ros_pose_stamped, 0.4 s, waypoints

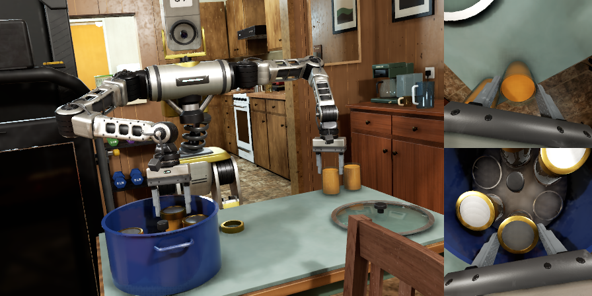R 469 -178 137, 14 -3 -99, -32 -95 -2, 71. L 248 445 100, -1 0 -100, -70 -71 1, 65. Base. Camera 1526 -345 492, -94 28 -18, 30 95 -9
right_pose: {position: {x: 0.4694, y: -0.1777, z: 0.1365}, orientation: {x: 0.984, y: -0.165, z: 0.070, w: 0.001}}
right_gripper: {position: 0.0707}
left_pose: {position: {x: 0.2482, y: 0.4447, z: 0.0995}, orientation: {x: 0.925, y: -0.379, z: -0.004, w: 0.003}}
left_gripper: {position: 0.0653}
base: {forward: 0.0000, left: 0.0000, turn_left: 0.000}

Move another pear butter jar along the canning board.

right_pose: {position: {x: 0.4686, y: -0.1778, z: 0.1269}, orientation: {x: 0.984, y: -0.165, z: 0.070, w: 0.002}}
right_gripper: {position: 0.0807}
left_pose: {position: {x: 0.2484, y: 0.4454, z: 0.1045}, orientation: {x: 0.925, y: -0.379, z: -0.003, w: 0.002}}
left_gripper: {position: 0.0520}
base: {forward: 0.0001, left: 0.0000, turn_left: 0.000}
